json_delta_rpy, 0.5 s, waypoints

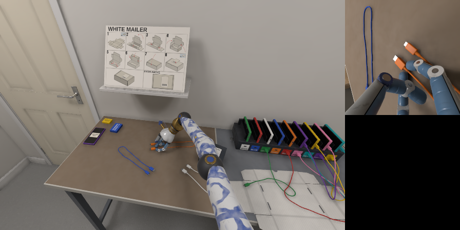R 630 368 19, -22 62 -75, 27 -70 -66, 24, tips 0 28 100, 13 9 147, -13 9 146. Base. Camera 25 165 721, 79 14 -60, 17 -99 0

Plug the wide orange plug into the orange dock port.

{"arm": {"position": {"x": 0.0, "y": 1.1, "z": -3.4}, "rotation": {"roll": -0.2, "pitch": 0.0, "yaw": 0.1}, "grip": 0.18, "thumb": {"thumb_x": 0.0, "thumb_y": 0.0, "thumb_z": 2.0}, "index": {"index_x": 1.6, "index_y": 0.1, "index_z": 0.2}, "middle": {"middle_x": -2.6, "middle_y": -1.7, "middle_z": 1.9}}, "base": {"forward": 0.2, "left": 0.0, "turn_left": 0.0}}
